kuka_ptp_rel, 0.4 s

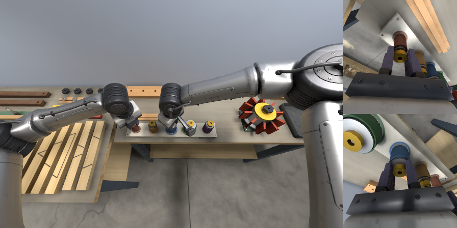R joints 107 13 -116 105 -79 65 36, 456 0 964, 0 0 -100, -76 65 0, 26. L joints 75 43 -79 117 81 -96 109, 456 168 964, 0 0 -100, 60 -80 0, 26. Torso joints 398. Base. Head 0 61. Camera 226 0 1450, 49 0 -87, 0 -100 0

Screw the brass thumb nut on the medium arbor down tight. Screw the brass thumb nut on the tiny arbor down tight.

R: PTP_REL {A1 2.85, A2 -1.69, A3 -3.55, A4 -0.21, A5 2.89, A6 -3.53, A7 50.25}
R: GRIP(20.4)
L: PTP_REL {A1 2.11, A2 0.39, A3 -2.66, A4 -0.10, A5 0.88, A6 1.89, A7 -51.47}
L: GRIP(20.4)
